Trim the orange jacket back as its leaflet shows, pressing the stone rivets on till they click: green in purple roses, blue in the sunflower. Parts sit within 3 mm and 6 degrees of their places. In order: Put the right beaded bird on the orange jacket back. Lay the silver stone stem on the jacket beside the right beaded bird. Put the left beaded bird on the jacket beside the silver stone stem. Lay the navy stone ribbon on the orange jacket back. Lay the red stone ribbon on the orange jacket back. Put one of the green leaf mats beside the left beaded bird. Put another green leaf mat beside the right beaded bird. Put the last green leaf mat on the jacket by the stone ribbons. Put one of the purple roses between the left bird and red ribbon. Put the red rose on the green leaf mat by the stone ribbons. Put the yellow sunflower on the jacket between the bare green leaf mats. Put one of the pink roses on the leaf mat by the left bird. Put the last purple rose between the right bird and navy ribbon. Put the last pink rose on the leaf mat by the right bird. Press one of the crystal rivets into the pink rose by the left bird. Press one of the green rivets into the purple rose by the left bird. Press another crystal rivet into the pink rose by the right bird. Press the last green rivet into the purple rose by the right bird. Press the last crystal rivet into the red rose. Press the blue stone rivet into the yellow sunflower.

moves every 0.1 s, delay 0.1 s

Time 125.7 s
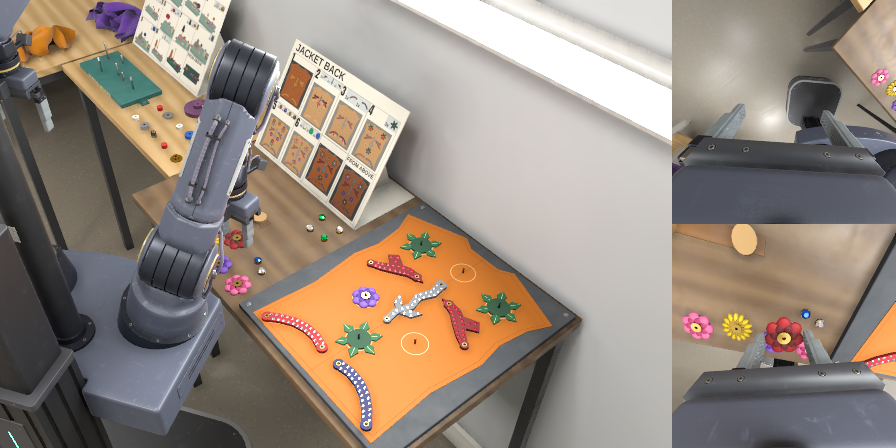C543 R452756511499600500583501444054e468632468 L334709555500600500596500471110e307629485

R539499463
R539500463
R539500463
R539499464500500499500
R540499463
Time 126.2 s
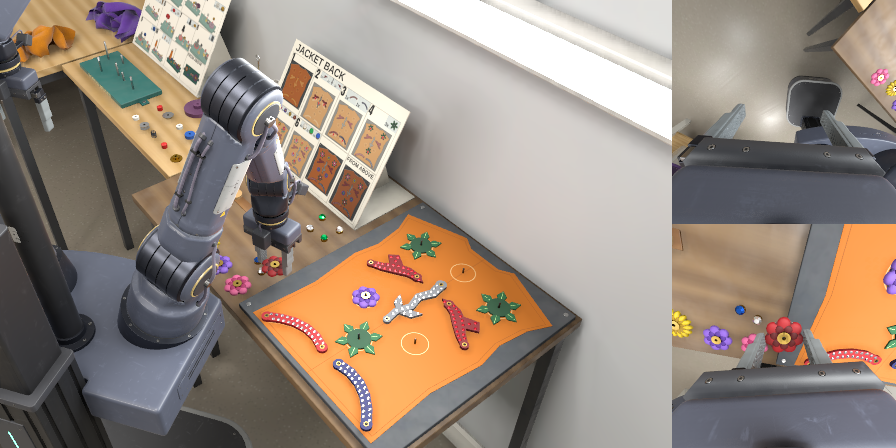C543 R474756491499600500583501444054e467630451 L334709555500600500596500471110e307629485

R539499463
R540500463
R539501464
R541503463
R539504465
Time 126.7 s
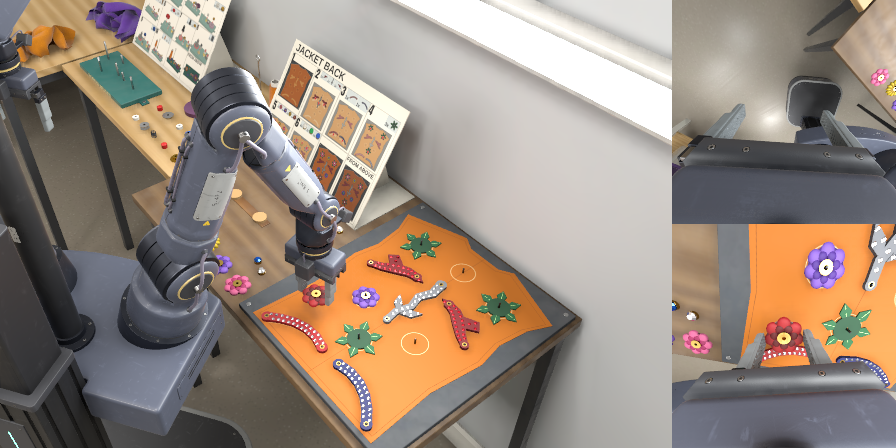C543 R495757471499600501583501444054e467630448 L334709555500600500596500471110e307629485

R537506466
R529506473
R521505480
R512503488
R505501496
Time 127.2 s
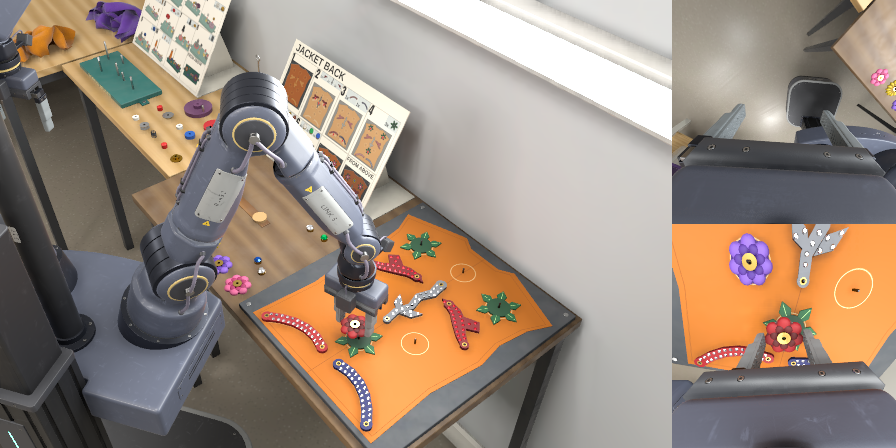C543 R512760457500600500583500444054e474633450 L334709555500600500596500471110e307629485

R501500499
hold
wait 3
R498500500
hold
hold
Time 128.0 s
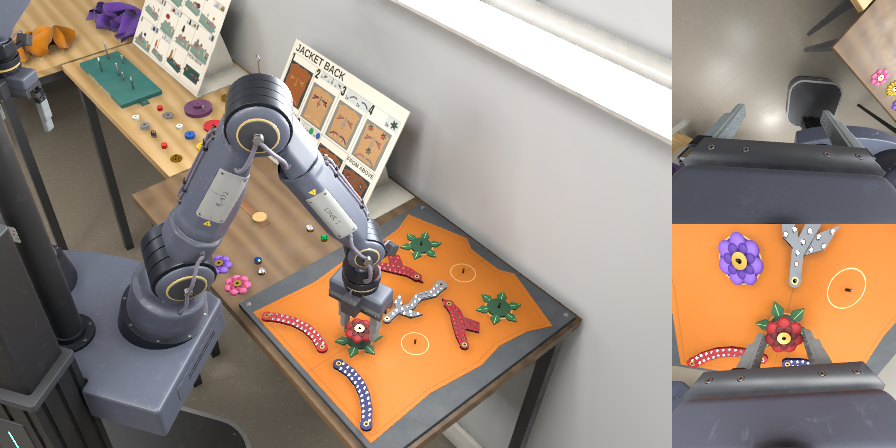C543 R512760456500600500583500444054e474633450 L334709555500600500596500471110e307629485

R500499500
hold
R500500500
R499503500
R499506499
R500506499
R500506499
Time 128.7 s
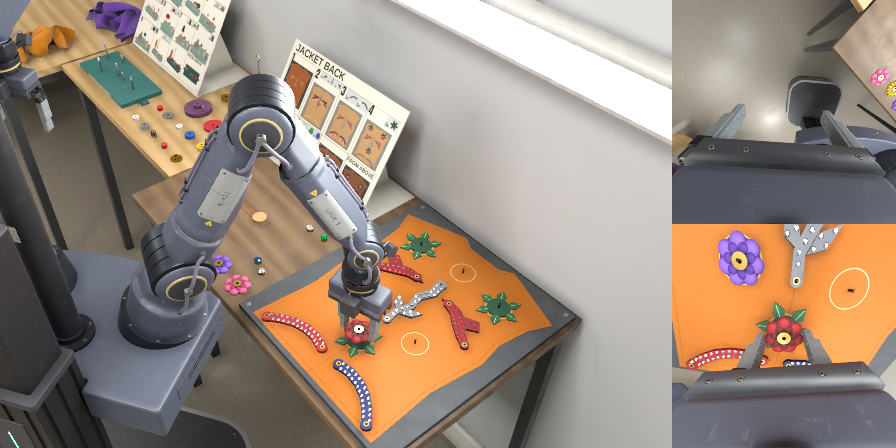C543 R512762457500600500583500444054e475634451 L334709555500600500596500471110e307629485

R500507500
R499507500
R499506500
R499506499
hold
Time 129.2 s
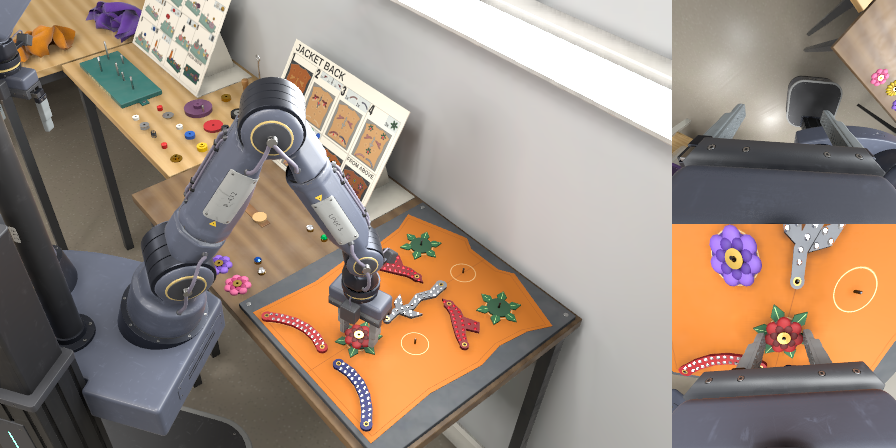C543 R512766457500600500583500444054e479636452 L334709555500600500596500471110e307629485

hold
hold
R500501499500501500514
hold
hold
hold
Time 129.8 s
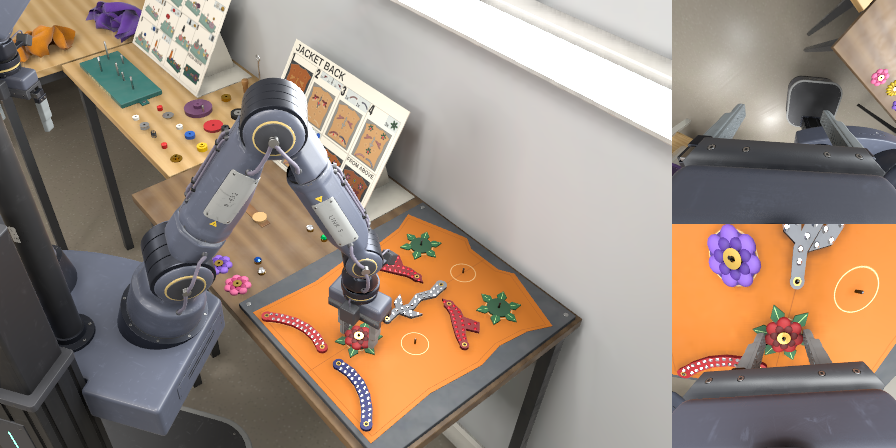C543 R512766457500600500583500444054e479636452 L334709555500600500596500471110e307629485

hold
hold
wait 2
R499495500
R499490500
R496485502
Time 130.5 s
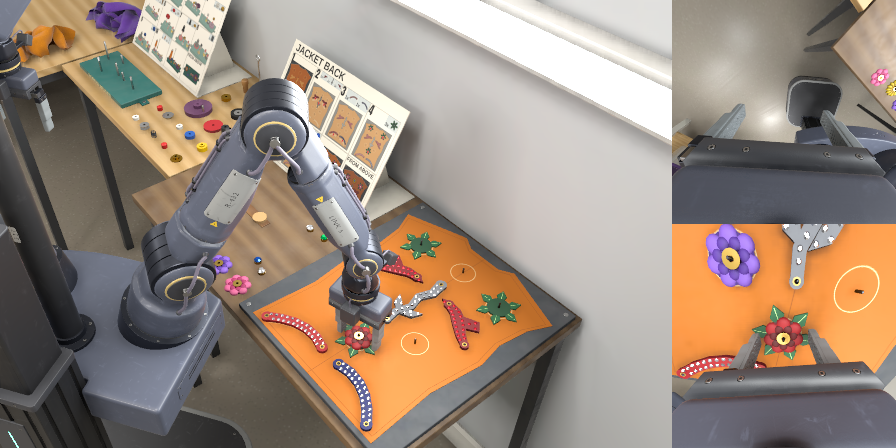C543 R512765457500600500583500444068e478636451 L334709555500600500596500471110e307629485

R491482507
R481482515
R471485524
R464491530
R461496533500501500500
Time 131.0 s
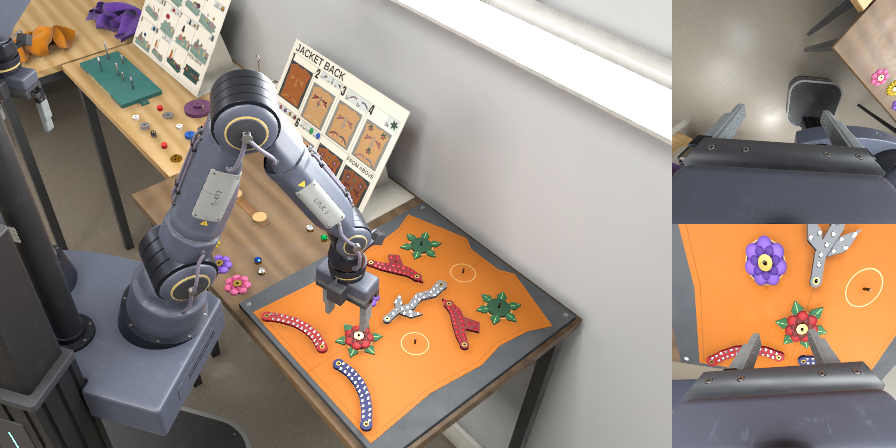C543 R502757465500600500583500444068e466630447 L334709555500600500596500471110e307629485

R461499533
R460500533
R460500533
R460500534500501501500
R459500534
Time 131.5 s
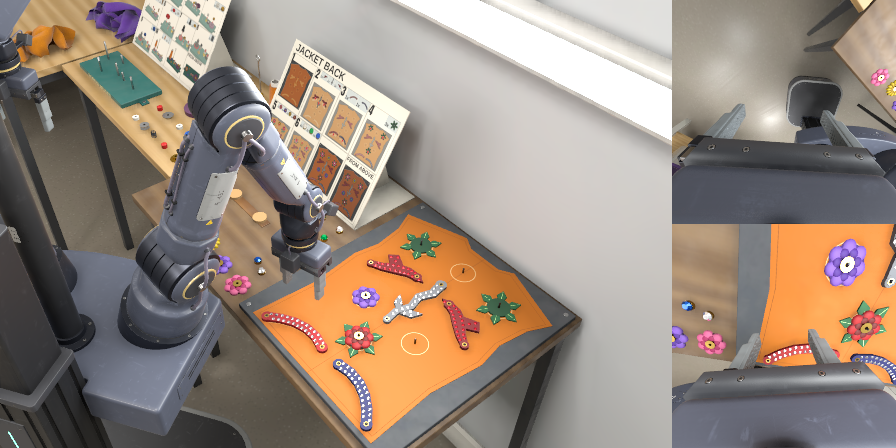C543 R481756483501600500582499443068e466630449 L334709555500600500596500471110e307629485

R459500534501501501500
R459500533501502501500
R460500533
R460500534
R460501534
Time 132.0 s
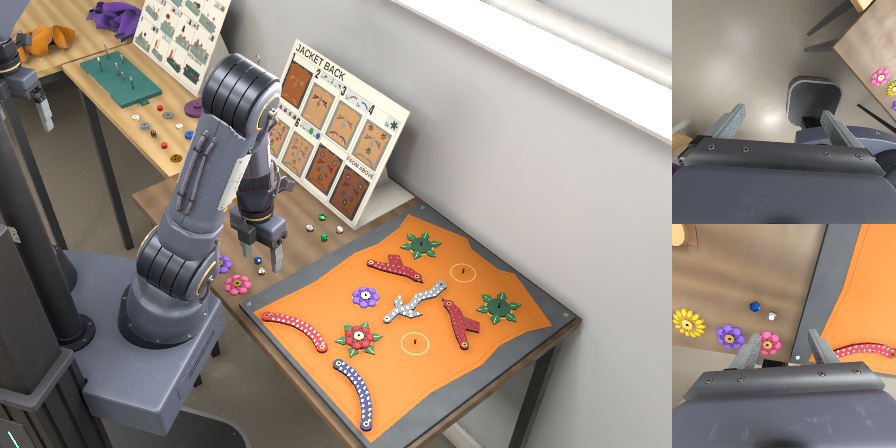C543 R458756502500600500581499442068e467631464 L334709555500600500596500471110e307629485

R460503534500501500500e496507542
R460506534
R460511533501501501500
R462514531501501501500
R469514525
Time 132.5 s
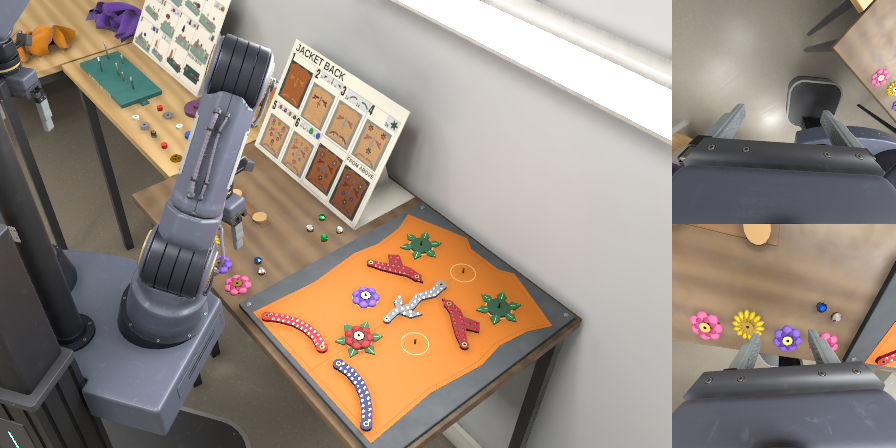C543 R439759519501600500581499441068e463635484 L334709556500600500596500471110e307629485

R478512518
R489507509
R496503503
hold
hold
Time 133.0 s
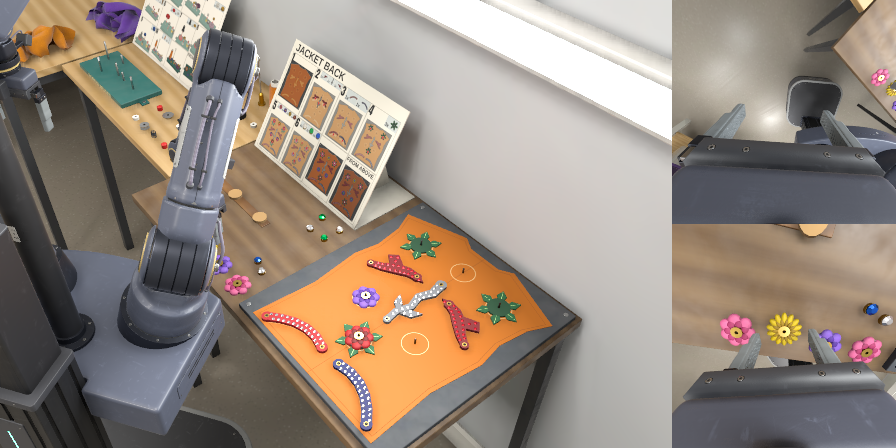C543 R428765528500600500580500440068e456640497 L334709555500600500596500471110e307629485

R501500499
hold
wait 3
R501499498
hold
hold
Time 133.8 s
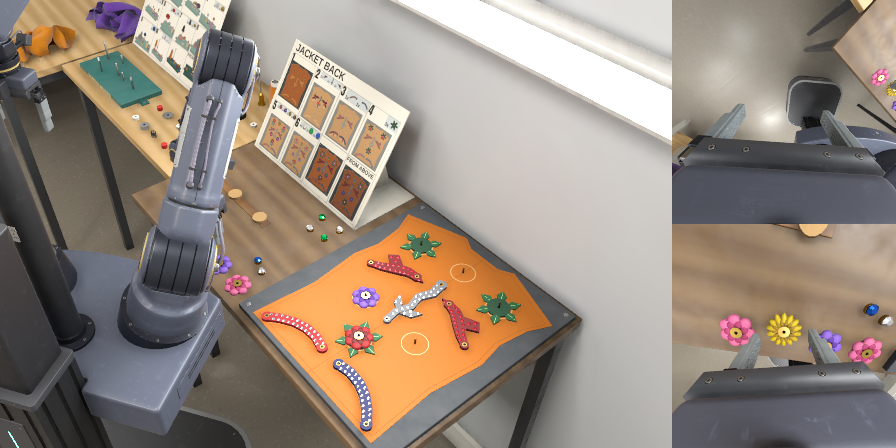C543 R428765528500600500580500440068e456640497 L334709556500600500596500471110e307629485

hold
R500504499500501500500
R500508499
R500510499
R500510499
R500508499
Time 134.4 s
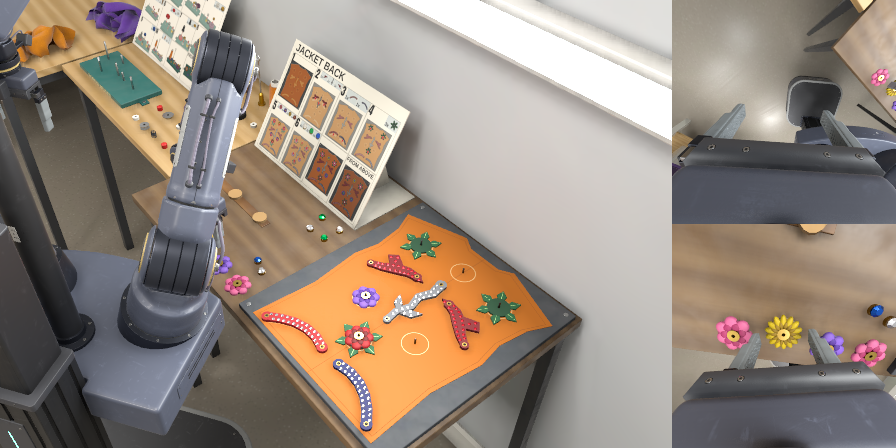C543 R428768527500600500580500440068e454642501 L334709556500600500596500471110e307629485

R500505499
R500502499
hold
hold
R501499499500500500460
R501499499500500500460
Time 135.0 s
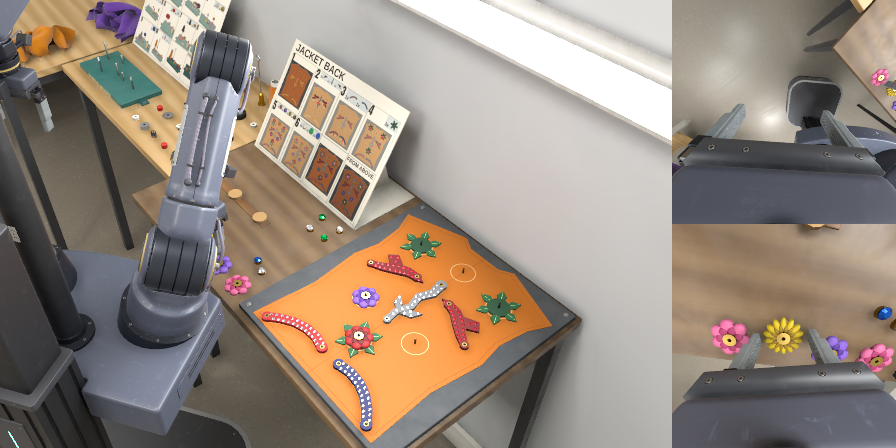C543 R428771527500600500580500440068e454642502 L334709556500600500596500471110e307629485

R500500499500500500460
hold
R500500500500500500460
R500500500500500500490
R500500499500500500490
